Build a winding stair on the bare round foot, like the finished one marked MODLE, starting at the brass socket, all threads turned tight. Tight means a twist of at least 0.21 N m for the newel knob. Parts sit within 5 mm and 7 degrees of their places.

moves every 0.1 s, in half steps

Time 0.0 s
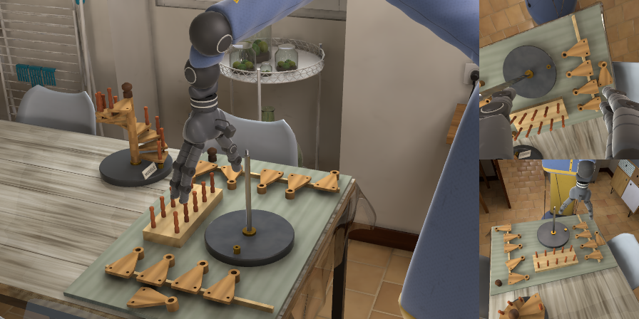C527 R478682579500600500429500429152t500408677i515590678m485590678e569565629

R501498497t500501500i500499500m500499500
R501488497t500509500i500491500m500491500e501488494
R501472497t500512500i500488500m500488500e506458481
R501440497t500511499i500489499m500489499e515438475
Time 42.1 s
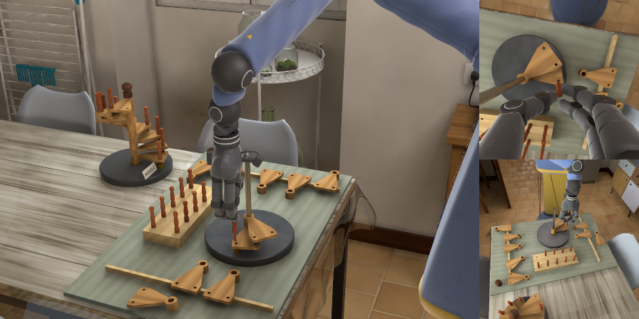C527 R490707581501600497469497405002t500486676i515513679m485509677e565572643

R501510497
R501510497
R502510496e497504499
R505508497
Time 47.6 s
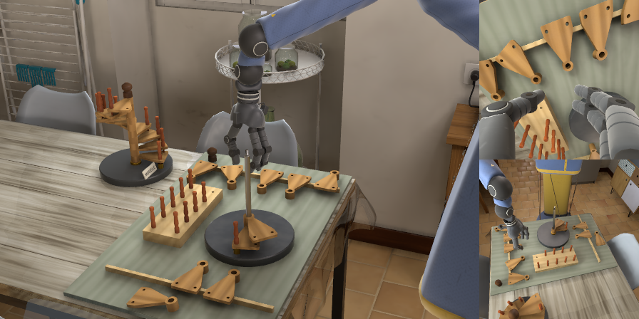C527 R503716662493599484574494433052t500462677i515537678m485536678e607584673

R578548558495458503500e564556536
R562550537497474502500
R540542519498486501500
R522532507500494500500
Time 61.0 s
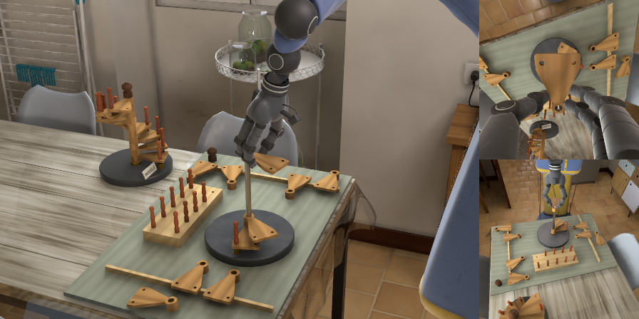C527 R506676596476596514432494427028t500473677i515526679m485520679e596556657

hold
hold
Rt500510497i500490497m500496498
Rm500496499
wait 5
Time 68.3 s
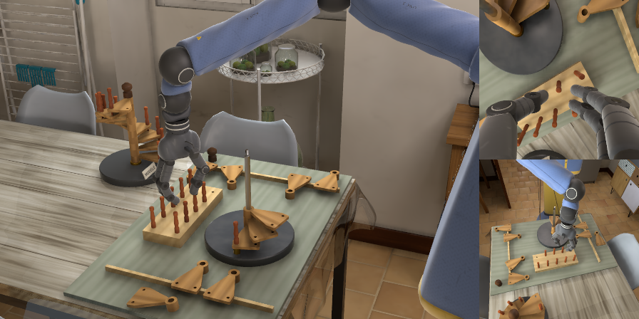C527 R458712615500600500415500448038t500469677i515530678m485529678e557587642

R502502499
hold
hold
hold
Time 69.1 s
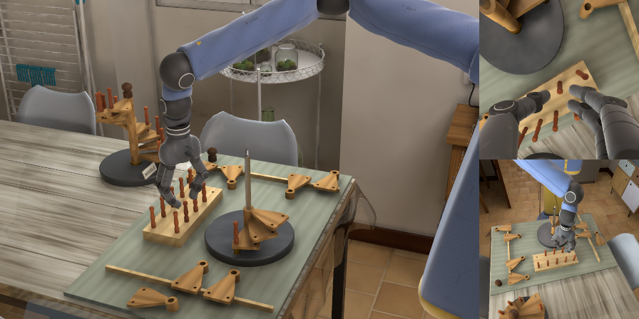C527 R458716616500600500415500448030t500473677i515526678m485525678e557590642

R500528500t500505500i500495500m500495500
R501516497t500505500i500495500m500495500
Rt500502500i500499500m500499500
Rt500506498i500495499m500496499
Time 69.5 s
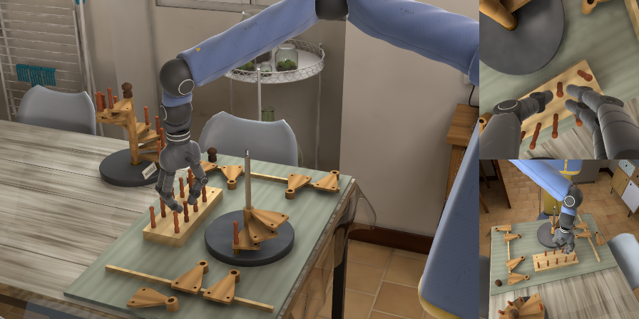C527 R458720616500600500415500448022t500478677i515522678m485522678e556593642

Rt500502499i500498499m500498499
Rt500503500i500497500m500497500
Rt500502501i500497501m500497501
Rt500503501i500497501m500497501
Rt500504500i500496500m500496500
Rt500505500i500495500m500495500
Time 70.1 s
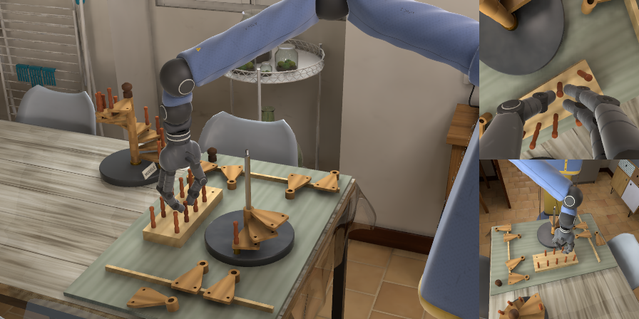C527 R458719616500600500415500448011t500483676i515517678m485517678e556592642

Rt500505500i500495500m500495500
Rt500504500i500495500m500495500
Rt500499500i500500499m500495500
Ri500500499m500495500
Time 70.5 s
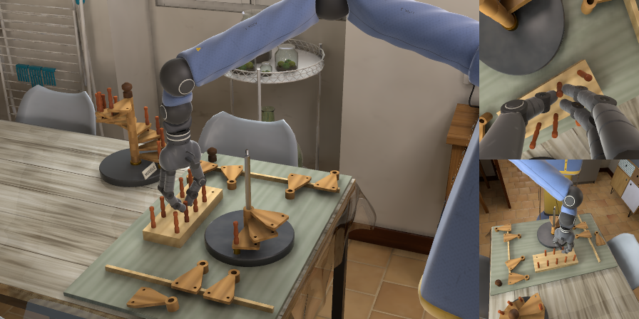C527 R458719616500600500415500448004t500486677i515514679m485511678e556592642

Rt500503499i500496499m500499500
Rt500506498i500495499m500499499
Ri500495499
R501496497
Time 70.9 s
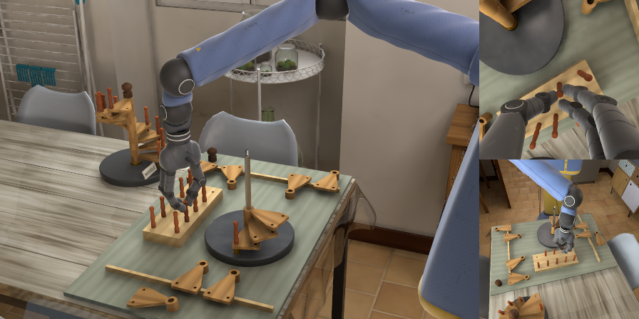C527 R458719616500600500415500448002t500487676i515514679m485509678e556592642

R501484497i500495498
R501468497e498482494
R502454496
R505444489500498500500
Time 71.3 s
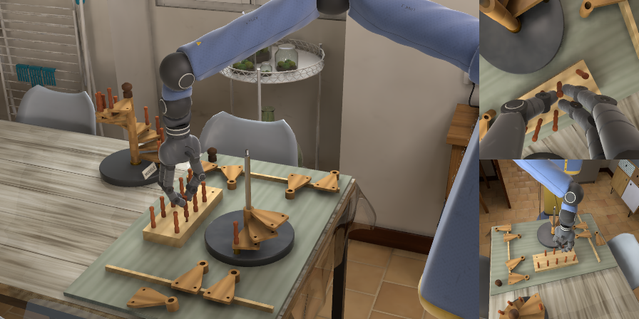C527 R458714616500600500415500448002t500487676i515514678m485508677e557588642

R512442468500494500500
R522440441500490500500
R539440415499482498500e509456492
R557438403499472498500e513446491
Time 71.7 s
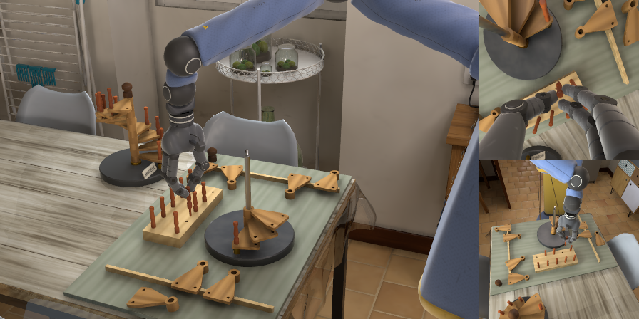C527 R463702605500600500419500441001t500487676i515514679m485508677e560580642

R575438400501466497500
R587442408501466497500
R602448423499466498500e539460517
R608458435499466498500e547458523
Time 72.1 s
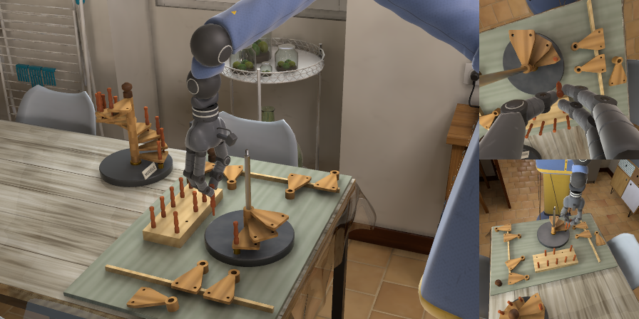C527 R480690587499600501436500423001t500487676i515514679m485508677e566569643

R603480456499470498500e541476525
R586506473498476497500e531498525
R561530487498484497500
R537544494498490497500
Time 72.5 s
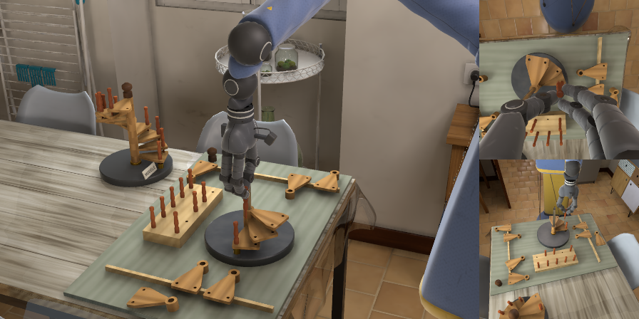C527 R498691580499600501450500413001t500487676i515514679m485508677e574566647

R519544496
R509536496499498498500
R505520497
R502512496
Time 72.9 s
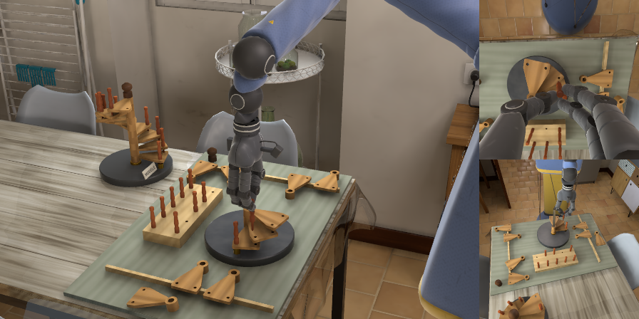C527 R501698580500600500452500412001t500487676i515514679m485508677e573571649

hold
R501502497
hold
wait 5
R501500497
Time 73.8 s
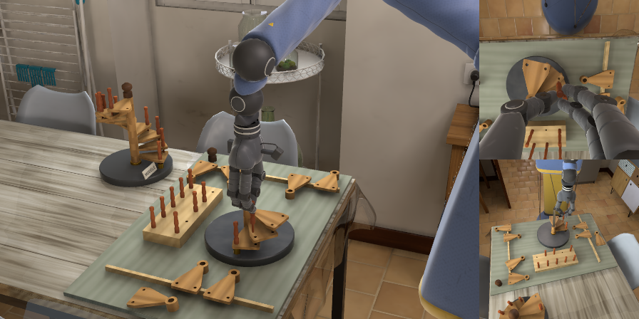C527 R501699580500600500452500412001t500487676i515514679m485508677e573572649

R501504497498498497500
R502508496497498495500
R502510496497500495500
R499510496497502495500
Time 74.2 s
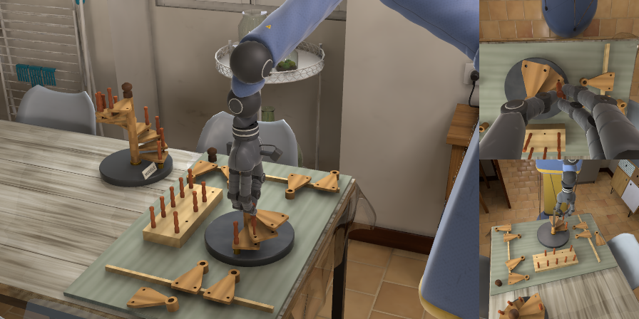C527 R501701580503600498453499412001t500487676i515514679m485508677e572574650

R499508496
R501508497
R503510498e497504499
R503510498
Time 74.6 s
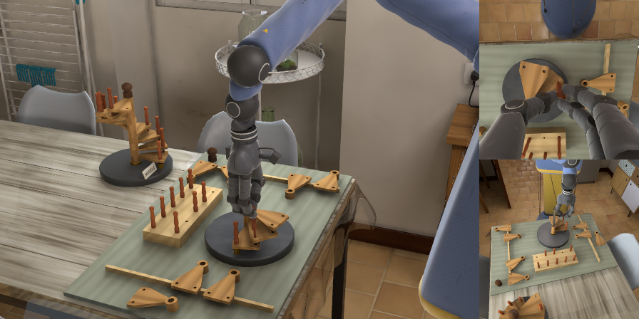C527 R501704580504600496452499412001t500487676i515514679m485508677e571575650

R502510496
R501510497
R502510499
R502508499
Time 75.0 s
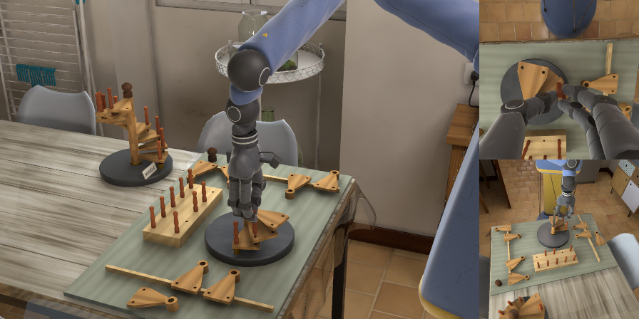C527 R502706580504600496452499412001t500487676i515514679m485508677e571576650

R501508497
R502510496501500502500
R506510498499500506500
R507506500498500508500
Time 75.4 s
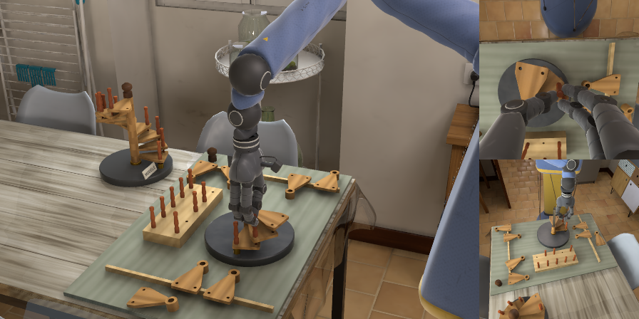C527 R502709579503600496452498412001t500487676i515514679m485508677e571578651

R506502501
R503500498499500503500
hold
hold
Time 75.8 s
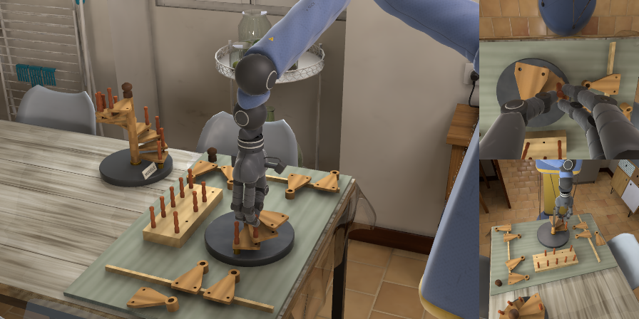C527 R503709580500600496452496412001t500487676i515514679m485508677e573579653

hold
R501498497500498500500t500503499
R501498497500496500500t500501500i500497499
R501498497500492500500t500499500i500501500
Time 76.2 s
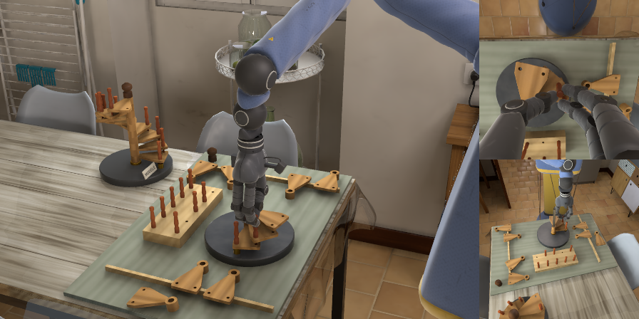C527 R503709580500600495454496412002t500487676i515514679m485508677e573579653

R499498496500490500500t500498500i500502500m500502500
R499496496500490500500t500497500i500503500m500504500
R501484497t500496500i500504500m500505500
R501466497t500492500i500508500m500511501
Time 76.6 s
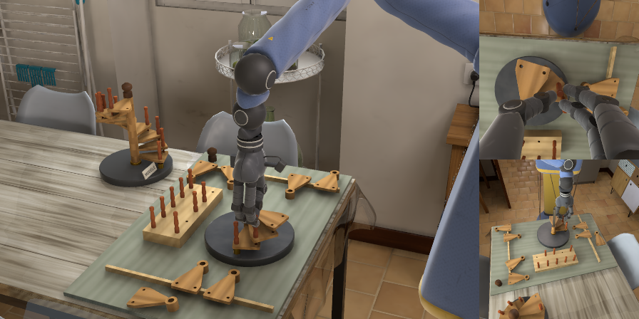C527 R503708580500600495459496409008t500484677i515517679m485512677e573578653

R499442496t500484500i500515500m500518501e514462495
R495422493501498502500t500480500i500518499m500522500
R487406487501494502500i500513499m500517500
R475402485500490500500
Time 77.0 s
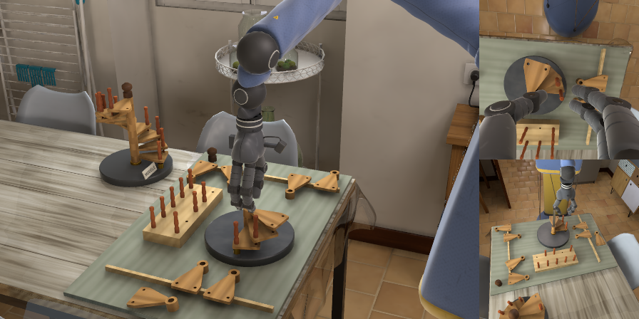C527 R502696579499600496460496408042t500467677i515532678m485530678e576568651

R459420494500488500500e495454472
R447450512501484502500e490468475
R436478544502478503500e494486487
R431498576501470504500e499500498
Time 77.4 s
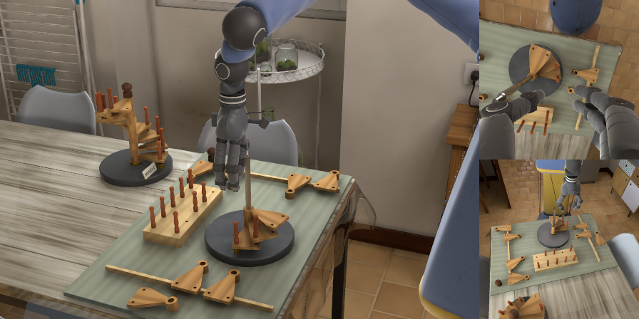C527 R491682582498600496472496404052t500462677i515536678m485536678e576561646

R430510604502462506500
R437518613500460507500
R446526622500458507500
R452530625501458509500e511522519
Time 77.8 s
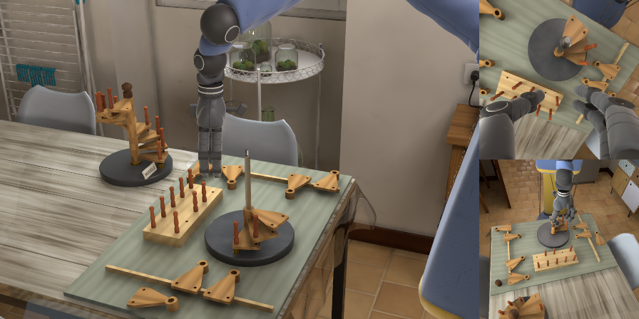C527 R478686606496600494501494400052t500462677i515536678m485536678e577564649

R458532626501458509500e510520518
R461534626500458510500e505526518
R465536626498458508500e501530516
R467538629498458508500e496540515
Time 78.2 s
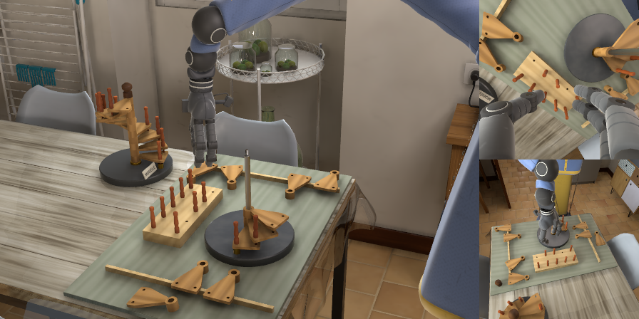C527 R469693633493599491531493405052t500462677i515536678m485536678e578568652

R472540629498458508500e493562522
R475546629498458508500e487580523
R479554628497458507500e476586514
R483558623497460507500e465592505
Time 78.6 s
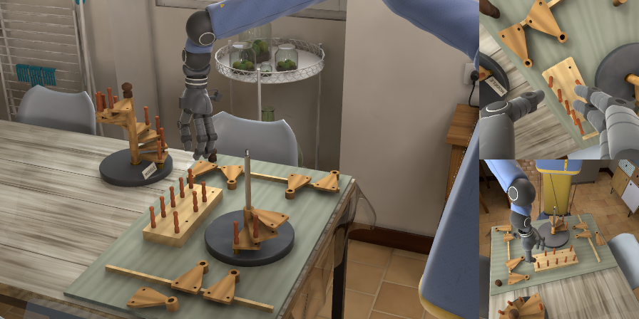C527 R464703660492599485559493420052t500462677i515536678m485536678e576581655

R486566617499464506500e458596495
R489574604499470506500e448604485
R494576579499480503500e450600481
R499572552501490502500e460592484
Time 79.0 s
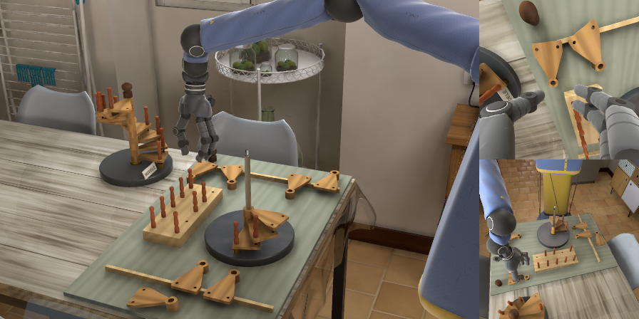C527 R462718683493598481575492435052t500462677i515536678m485536678e567600654

R501556526e472568488
R504538509503498501500e482546491
R502522499
R501512497503500501500
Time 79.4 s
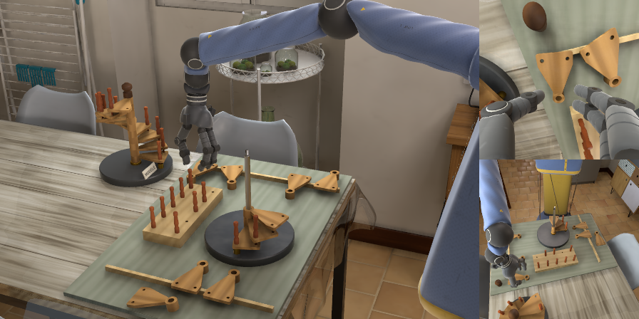C527 R462727687493598481577493437052t500462677i515536678m485536678e564608653

hold
hold
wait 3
R502498496
hold
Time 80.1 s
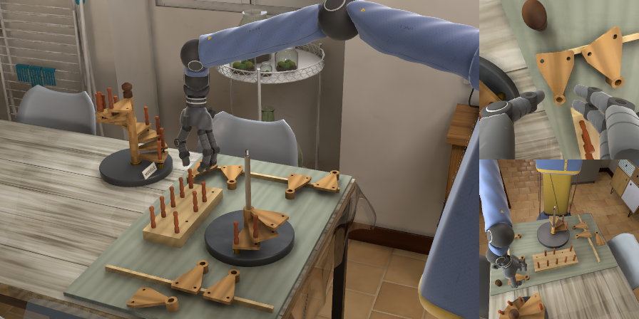C527 R462729686493598482577494436052t500462677i515536678m485536678e564609653

hold
hold
R503508498
R506520498
R506526498
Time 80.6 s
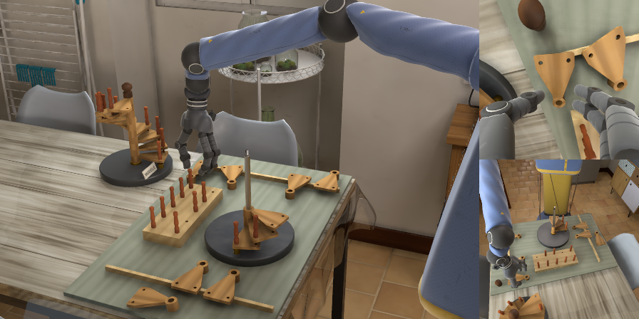C527 R462731687493598482577494436052t500462677i515536678m485536678e564610653

R503524498
R501518497
R501510497
R501502497
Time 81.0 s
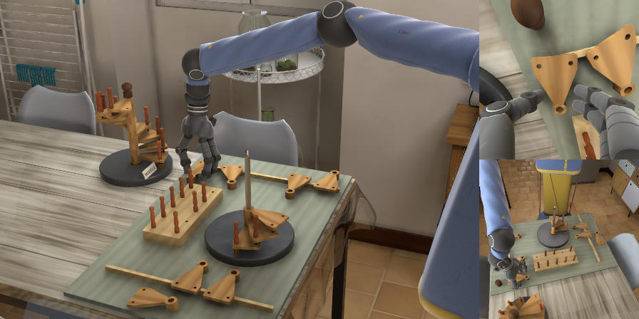C527 R462735687493598482577493436052t500462677i515536678m485536678e564613652

R502498496
hold
hold
Rt500504500i500496500m500496500
Rt500512500i500489500m500488500
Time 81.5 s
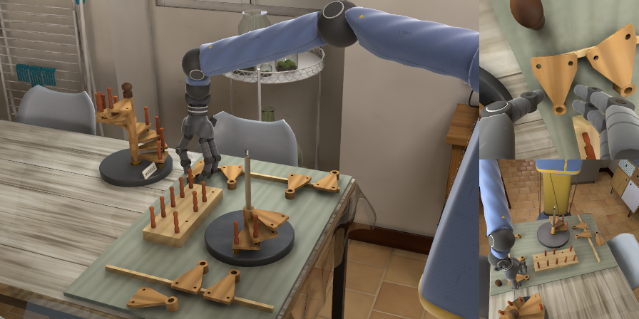C527 R463736687493598482577494436051t500463677i515536678m485536678e564613653

Rt500512500i500489500
Rt500512500i500489500m500488500
Rt500512500i500489500m500488500
Rt500501499i500499499m500500499
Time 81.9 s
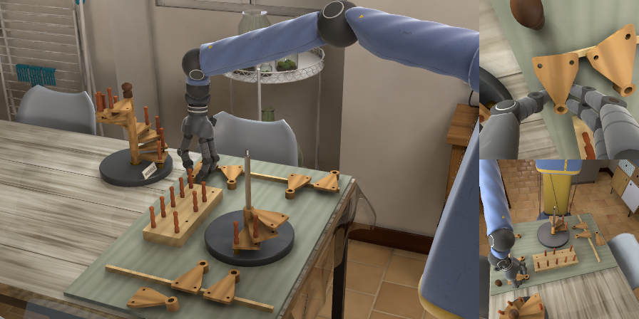C527 R462735687493598482577494436028t500474678i515526679m485523679e564613653

Rt500504497i500497498m500499498
Rt500505497i500496498
R501496497t500507498i500494499m500498500
R502484496t500506499
